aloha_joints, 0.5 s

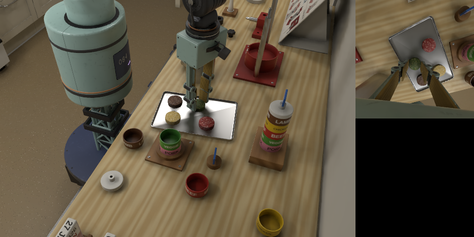R joints 22 34 139 0 8 4, 499 -188 39, 0 0 -100, -44 -90 0, 44. Torso joints 154. Camera 702 -941 734, -24 66 -71, 94 34 1
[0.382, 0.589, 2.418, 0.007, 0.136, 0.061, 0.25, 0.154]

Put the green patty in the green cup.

[0.493, 0.503, 2.354, -0.017, 0.284, 0.128, 0.23, 0.154]
